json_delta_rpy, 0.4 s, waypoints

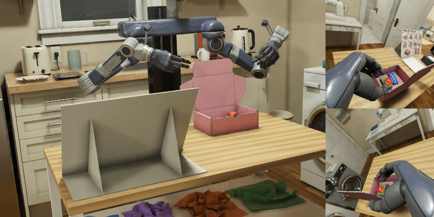R 434 -142 289, -5 94 -34, 99 0 -14, 56, tips 15 11 124, 24 82 125, 6 82 125, -10 40 66, -21 39 59. L 451 215 265, -12 -80 -59, -98 20 -8, 26, tips 15 -27 124, 21 -68 125, 4 -67 125, -12 -67 121, -28 -70 109. Base. Camera 1950 -869 494, -90 37 -23, 39 92 -5

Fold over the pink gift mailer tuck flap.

{"right": {"position": {"x": -0.1, "y": 0.5, "z": 0.1}, "rotation": {"roll": 0.0, "pitch": -0.1, "yaw": 0.0}, "thumb": {"thumb_x": 0.0, "thumb_y": -0.2, "thumb_z": 0.0}, "index": {"index_x": 0.0, "index_y": 0.6, "index_z": 0.0}, "middle": {"middle_x": 0.0, "middle_y": 0.1, "middle_z": 0.0}, "ring": {"ring_x": -0.1, "ring_y": 0.1, "ring_z": -0.3}, "little": {"little_x": 0.2, "little_y": 0.0, "little_z": 0.0}}, "left": {"position": {"x": -0.8, "y": 0.8, "z": -41.8}, "grip": 0.26, "thumb": {"thumb_x": -0.2, "thumb_y": -0.3, "thumb_z": -0.2}, "middle": {"middle_x": 0.0, "middle_y": 0.2, "middle_z": -0.1}, "ring": {"ring_x": 0.0, "ring_y": 0.6, "ring_z": 0.0}, "little": {"little_x": 0.1, "little_y": 0.4, "little_z": 0.0}}}
